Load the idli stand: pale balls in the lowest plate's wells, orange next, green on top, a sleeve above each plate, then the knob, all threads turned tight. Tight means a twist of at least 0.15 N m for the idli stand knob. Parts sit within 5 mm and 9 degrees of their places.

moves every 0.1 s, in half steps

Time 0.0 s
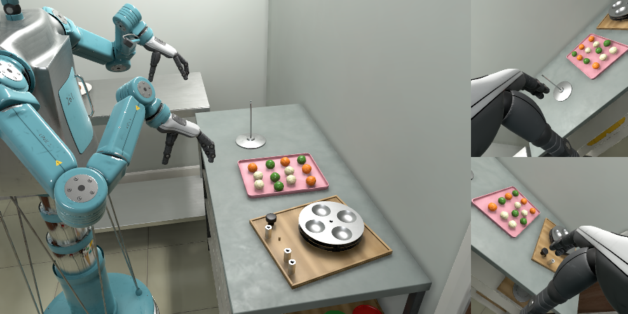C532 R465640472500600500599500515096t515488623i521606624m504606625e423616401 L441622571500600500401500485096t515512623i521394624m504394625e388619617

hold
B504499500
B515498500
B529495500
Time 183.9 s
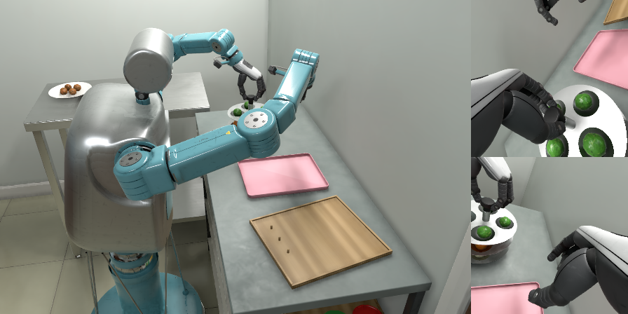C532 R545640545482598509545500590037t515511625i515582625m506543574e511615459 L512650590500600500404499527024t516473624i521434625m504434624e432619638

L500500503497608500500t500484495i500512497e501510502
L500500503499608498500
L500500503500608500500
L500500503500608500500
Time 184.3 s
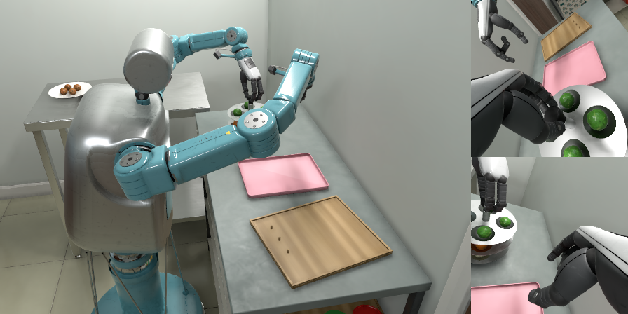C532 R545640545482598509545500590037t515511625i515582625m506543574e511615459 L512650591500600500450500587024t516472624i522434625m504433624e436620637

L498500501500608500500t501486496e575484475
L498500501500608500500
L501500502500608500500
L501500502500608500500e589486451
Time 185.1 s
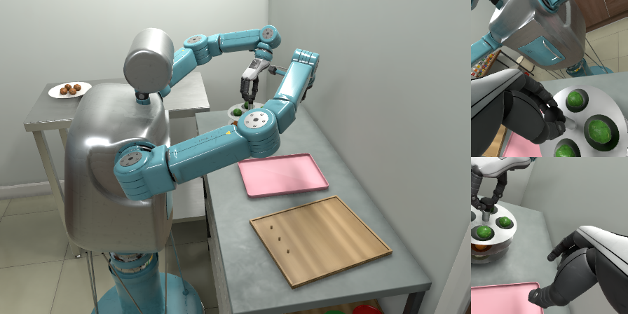C532 R545640545482598509545500590037t515511625i515582625m506543574e511615459 L512650591500600499560501580024t516473624i521434625m504433624e463616624

hold
hold
L500500500500498500500t501493499i500505499m500501500
L500500500500496500500t499500500i500501500m500501500
L498500501500494500500t500501500i500499500m500499500
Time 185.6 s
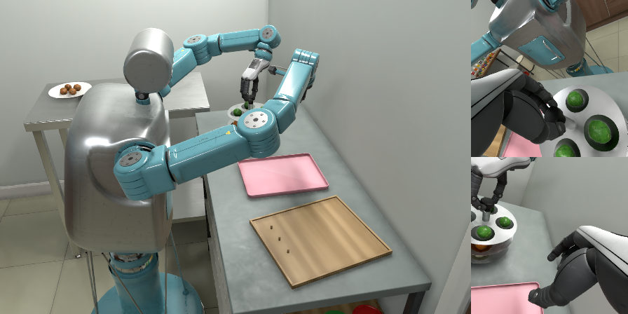C532 R545640545482598509545500590037t515511625i515582625m506543574e511615459 L512650591500600499559500581026t515474624i521434626m504433625e463616624

L498500501500488500500t500501500i500498500m500498500
L500500500500454500500t500501500i500498500m500497500
L500500500500418500500t500502500i500497500m500497500e437502536
L499500498500398500500m500499500
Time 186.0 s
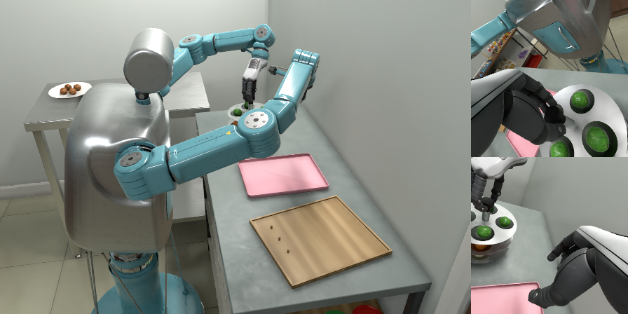C532 R545640545481598509545500590037t515511625i515582625m506543574e511615459 L512650591500600500530500595030t515475624i521431626m504430625e456617629

L499498498500394500500
L502500499500394500500i500498500
L502500499500394500500t500501500m500499500e419512527
L500500497499394498500
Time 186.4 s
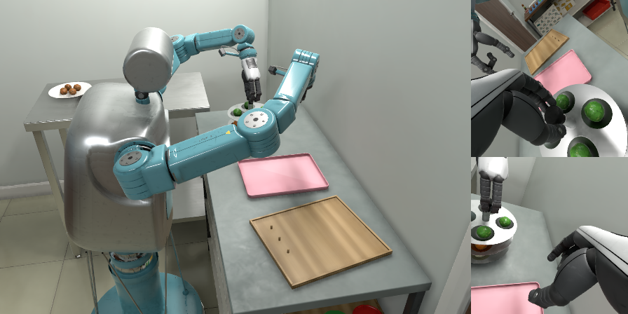C532 R545640545481598509545500590037t515511625i515582625m506543574e511615459 L512650591500600501465499594032t515477624i521429626m504430625e439619636

L500500497499394498500
L502500499497394500500t500501501m500499501
L503500500497394500500e480490501
L503498500500394500500t500501500
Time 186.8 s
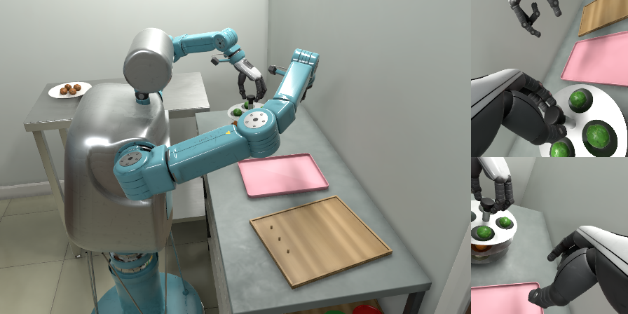C532 R545640545482598509545500590037t515511625i515582625m506543574e511615459 L512650591500600500406500535035t515478625i521428626m504428625e431620638

L502498499500394500500
L503500500500394500500
L503500500499392498500e557442469
L503498500499392498500
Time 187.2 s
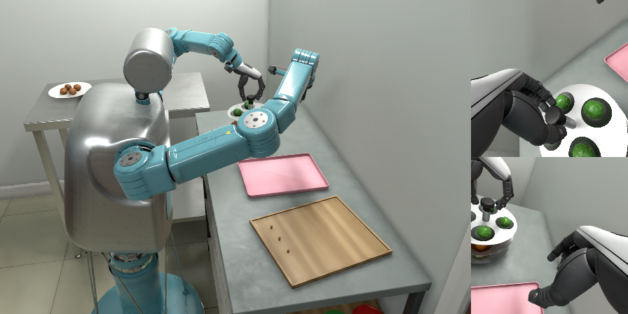C532 R545640545482598509545500590037t515511625i515582625m506543574e511615459 L512650591500600500408499460035t515478624i521428626m504428626e439611634

L501498502500400500500
L501500502500436500500e546462465
hold
L500500500500496500500
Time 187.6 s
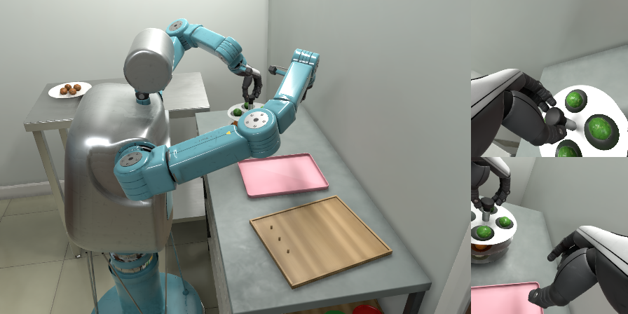C532 R545640545482598509545500590037t515511625i515582625m506543574e511615459 L512650591500600500437500422036t515478624i521428626m504428626e448603627

hold
hold
hold
L498498501500502500500t500497500i500504500m500503500
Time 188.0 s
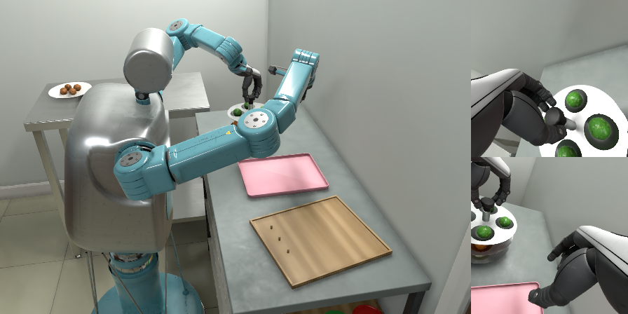C532 R545640545482598509545500590037t515511625i515582625m506543574e511615459 L512650591500600500437500422036t515478624i521428626m504428626e449602627

L500498500500504500500t500492500i500506500m500506500
L499500498500506500500t500495500i500506500
L500500500500506500500t500501500i500506500m500506500
L501500502500506500500t501498499i500502499m500501499
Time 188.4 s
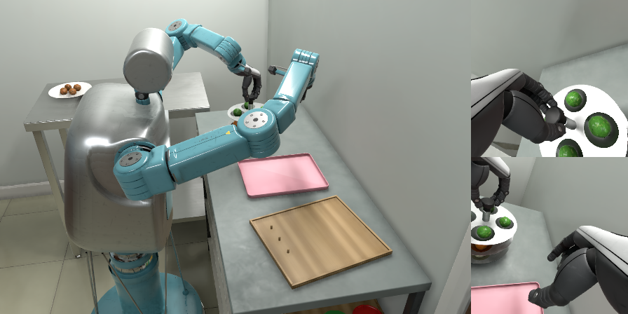C532 R545640545482598509545500590037t515511625i515582625m506543574e511615459 L512650591500600500435500424027t515475625i522433626m504433626e448603628

L500502500500506500500t501486496i499509497m500503498
L499506498t502473492i499515495m500507497
L500510500500508500500t503467488i499520493m500510496
L500510500500540500500
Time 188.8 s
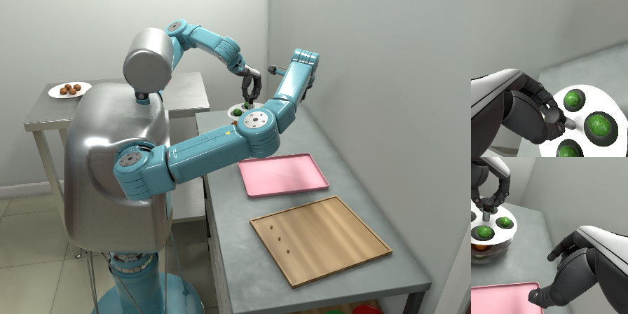C532 R545640545482598509545500590037t515511625i515582625m506543574e511615459 L512650591500600500432500427023t515473624i521435625m504436625e447604628

L500510500498578501500
L498510501498600501500
L498510501500604500500e431558536
L498510501500604500500
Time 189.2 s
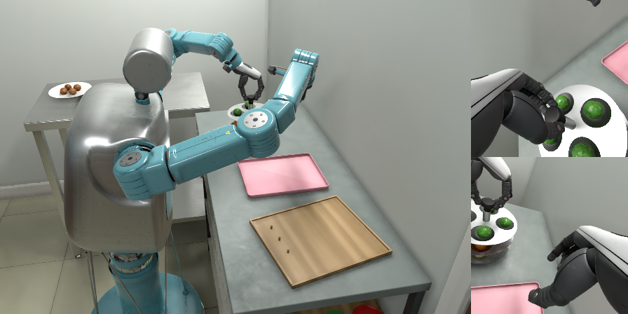C532 R544640545482598509545500590037t515511625i515582625m506543574e511615459 L512650590500600500404500473022t515473624i522435625m503436624e435614636

L498510501501604502500t503471489
L498510501500604503500
L498510501498604501500t503472490i498519493m501508497
L498510501498606501500t503473490
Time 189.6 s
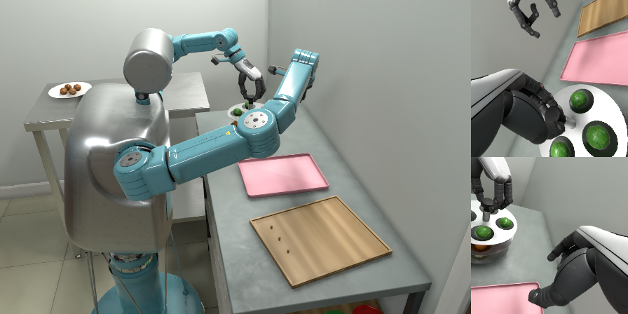C532 R545640545482598509545500590037t515511625i515582625m506543574e511615459 L512650590500600500411500545022t515472624i522435625m503436624e432620638

L497508503500606500500e541490490
L498508501500606500500t501473490
L498508501500604500500
L497508503500604503500
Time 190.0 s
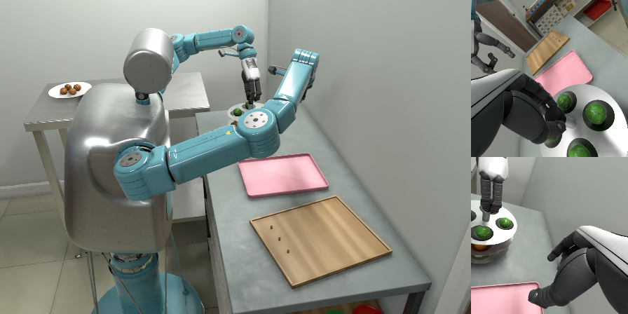C532 R545640545482598509545500590037t515511625i515582625m506543574e511615459 L512650591501600500473500596023t517472624i520434625m503436624e443618635

L497508503500600503500e580490466
L498508501500566500500e552492475
Lt497473490i500521493e520494489
L497508503501506502500
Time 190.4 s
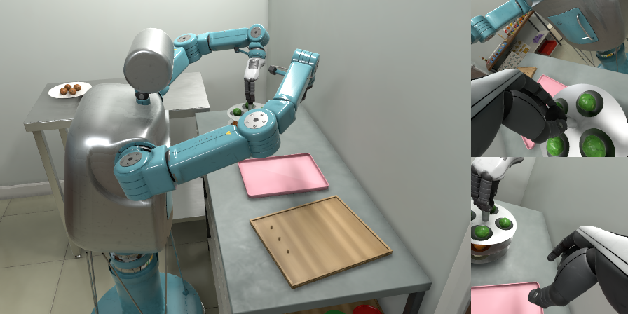C532 R545640545482598509545500590037t515511625i515582625m506543574e511615459 L512650591501600499519501598022t520472624i520434625m504437624e453616630

hold
Lt495473490
L497506503501496502500t497486496i500511497m501504499
L497504503501486502500t501500500i500501500m500501500
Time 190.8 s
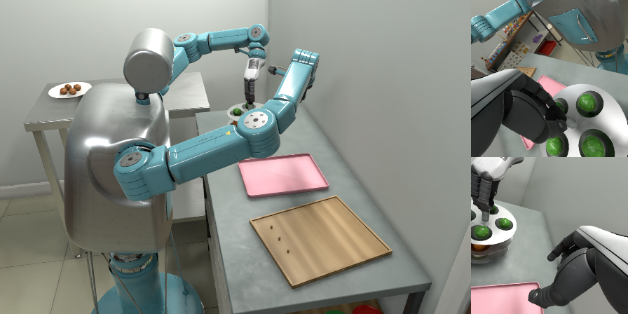C532 R545640545482598509545500590037t515511625i515582625m506543574e511615459 L512650591500600499519500598022t519472624i520433625m504436624e453616630

L498502501500484500500t500501500i500499500m500499500
L497498503500490500500t500501500i500498500m500498500
L497496503t500501500i500498500m500498500
L498494501t500502500i500498500m500498500
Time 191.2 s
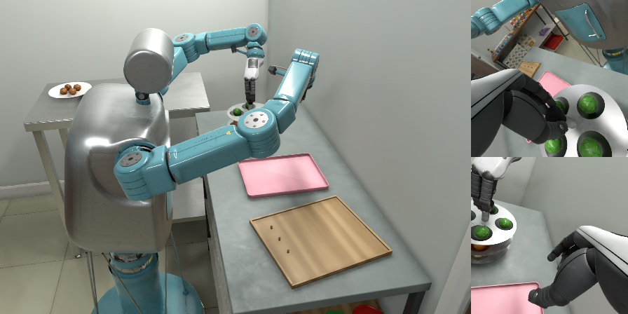C532 R545640545482598509545500590037t515511625i515582625m506543574e511615459 L512650591500600500510500599028t519474624i520430626m503433625e451616631

L500486500t498508500i500493500m500491500
L500472500t497513500i501488499m501484499
L497460513500494503500t497514500i501488500m501484500
L495448535499486506500m501491500
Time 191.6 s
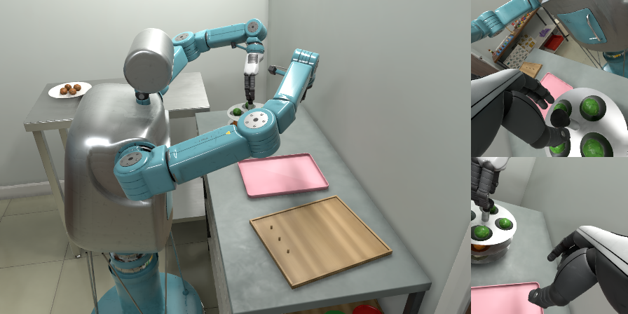C532 R545640545482598509545500590037t515511625i515582625m506543574e511615459 L511644592499600500509500600053t517486624i521419625m504418625e451615631

L490456560498476510500
L487476575499470514500
L486494584499466514500t499500500e473504511
L484500585499466514500e475502510
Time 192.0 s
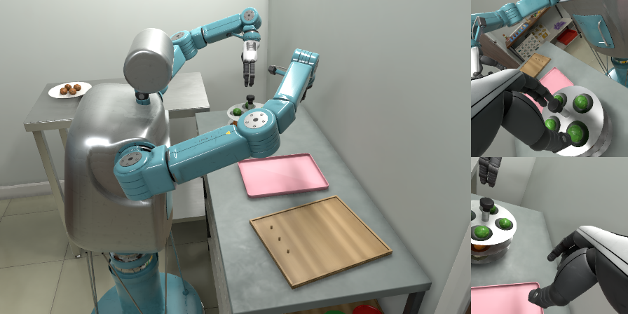C532 R545640545482598509545500590037t515511625i515582625m506543574e511615459 L509638606491600497488502599060t516491624i521416626m504415625e448615632

L484500585499466514500e481502508
L484500582500466516500
L487500570500470513500
L489502550499480508500
